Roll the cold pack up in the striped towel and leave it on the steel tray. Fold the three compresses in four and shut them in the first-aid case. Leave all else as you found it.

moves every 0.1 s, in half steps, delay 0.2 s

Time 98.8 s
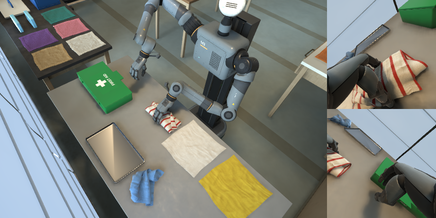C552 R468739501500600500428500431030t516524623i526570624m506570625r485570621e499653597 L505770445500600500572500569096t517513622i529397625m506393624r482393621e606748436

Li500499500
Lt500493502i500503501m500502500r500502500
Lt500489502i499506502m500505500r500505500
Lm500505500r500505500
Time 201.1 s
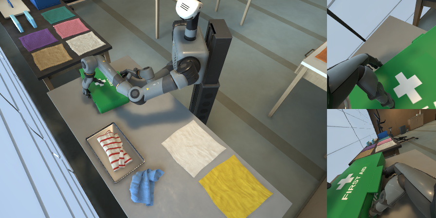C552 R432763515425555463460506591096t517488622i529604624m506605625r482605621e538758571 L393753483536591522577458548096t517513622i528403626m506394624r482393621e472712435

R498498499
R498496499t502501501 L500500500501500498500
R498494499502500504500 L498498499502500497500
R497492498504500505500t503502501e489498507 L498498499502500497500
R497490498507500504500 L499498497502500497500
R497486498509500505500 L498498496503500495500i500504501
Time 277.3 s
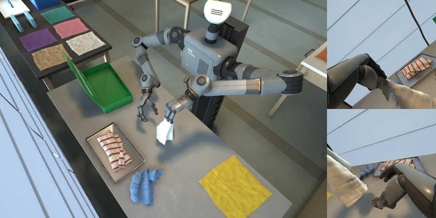C552 R490742423551555434421500439061t516508623i527585625m506586625r484586621e468719558 L512695388470593478575538554000t516463624i524451624m506453624r487452621e635648402

R521490475485502489500
R522494474485504489500
R524498475489502491500
R525502473491502495500 L500500500
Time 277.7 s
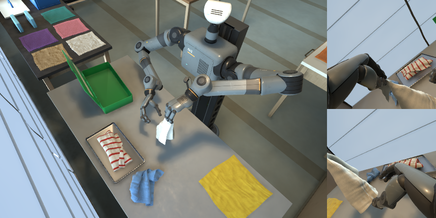C552 R496739417554542427419500441062t516508623i527585625m506586625r484586621e473728554 L512695388470593478575538554000t516463624i524451624m506453624r487452621e635648402

R525508469
R525514466
R525518466e511518462
R523520469e512516468
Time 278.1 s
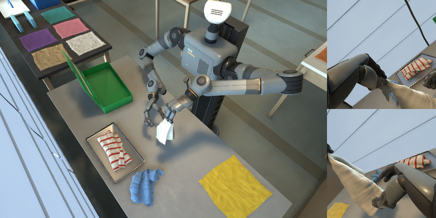C552 R502740410554538425419500442062t516508623i527585625m506586625r484586621e478736547 L512695388470593478575538554000t516463624i524451624m506453624r487452621e635648402

R516516477e512514475
R508510486e509510484
R503504495e504504493
Re501502498
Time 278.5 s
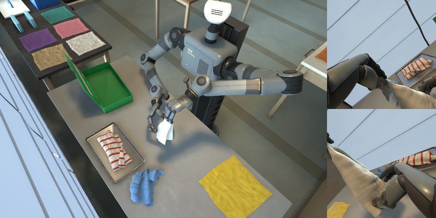C552 R505743405554538425419500442062t516508623i527585625m506586625r484586621e480739542 L512695388470593478575538554000t516463624i524451624m506453624r487452621e635648402

R500500500
hold
Rt500502500m500499500r500499500
Rt500507500i500496500m500495500r500495500
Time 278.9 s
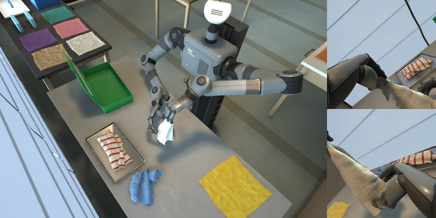C552 R505744405554538425419500442062t516508623i527585625m506586625r484586621e480739541 L512695388470593478575538554000t516463624i524451624m506453624r487452621e635648402

hold
Ri500496500m500495500r500495500
Rt500504500i500496500m500495500r500495500
Rt500503500i500495500m500495500r500495500
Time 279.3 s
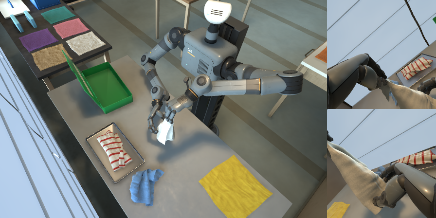C552 R505744405554538425419500442052t516514623i527582625m506582625r484582621e480739542 L512695388470593478575538554000t516463624i524451624m506453624r487452621e635648402

Rt500503500i500495500m500495500r500495500
Rt500503500i499494500m500495500r500495500
Rt500504500i499494500m500495500r500495500
Ri499494500m500494500r500495500
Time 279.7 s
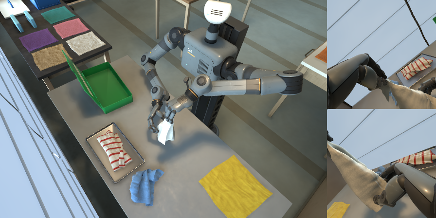C552 R505744405554538425419500442042t516517623i526576625m506575625r485575621e480739542 L512695388470593478575538554000t516463624i524451624m506453624r487452621e635648402

Rt500504500i499494500m500494500r500495500
Rt500504500i499494500m500494500r500495500
Rt500504500i499493500m500494500r500495500
Rt500504500i499493500m500494500r500495500
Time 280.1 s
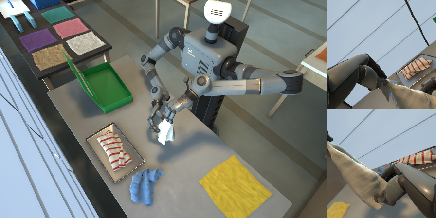C552 R505744405554538425419500442030t517522623i525568625m506568625r485569621e480739542 L512695388470593478575538554000t516463624i524451624m506453624r487452621e635648402

Rt500504500i499493500m500494500r500495500
Rt500504500i499493499m500494499r500495500
Rt500505500i499493499m500494499r500495500
Rt500505500i499494500m500495500r500495500
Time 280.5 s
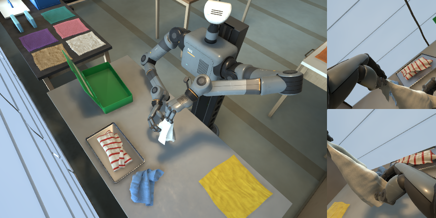C552 R505744405554538425419500442018t517526624i525560625m506561625r486563621e480739542 L512695388470593478575538554000t516463624i524451624m506453624r487452621e635648402

Rt500505500i500495500m500496500r500495500
Rt500505500i500495500m500496500r500495500
Rt500505500i499494499m500495500r500495500
Rt500505500i500495499m500495500r500495500
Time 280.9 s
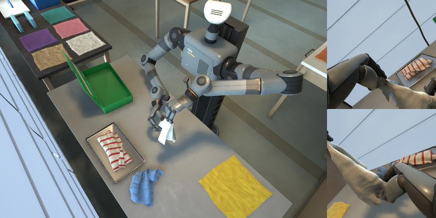C552 R505744405554538425419500442007t517531624i524554625m506555624r486558621e480739542 L512695388470593478575538554000t516463624i524451624m506453624r487452621e635648402

Rt500505500m500495500r500494500
Rt500506500m500495500r501494500
Rt500507500
Rt500508499i500497499
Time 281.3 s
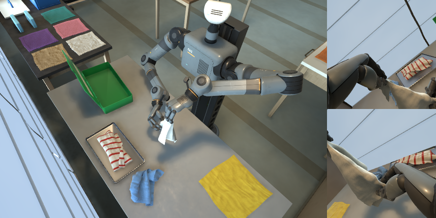C552 R505744405554538425419500442000t516536624i524550625m506549625r487550621e480739542 L512695388470593478575538554000t516463624i524451624m506453624r487452621e635648402

Rt501513496i499494498m500496498
Rt503527489i499485494m500491495
Rt506539480i498477489m500487493
Rt506541478i498476488m500487492
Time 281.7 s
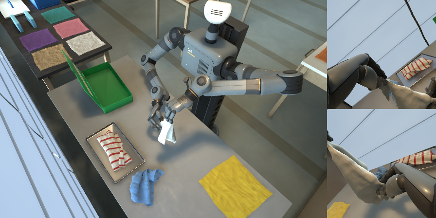C552 R505744405554538425419500442000t516537625i524551625m506549626r487548621e480739542 L512695388470593478575538554000t516463624i524451624m506453624r487452621e635648402

hold
hold
hold
hold
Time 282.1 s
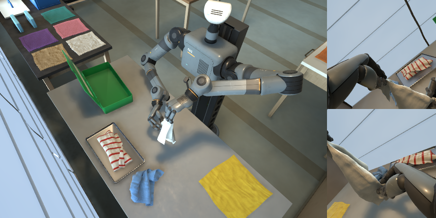C552 R505744405554538425419500442000t516538624i524550625m506549625r487548621e480739542 L512695388470593478575538554000t516463624i524451624m506453624r487452621e635648402

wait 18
R499500502
R496500502502500501500 L500500500
R493498505503500502500 L497502501
R490498508507498504500 L496506500501500498500
R487498511509498505500 L496508500504500498500
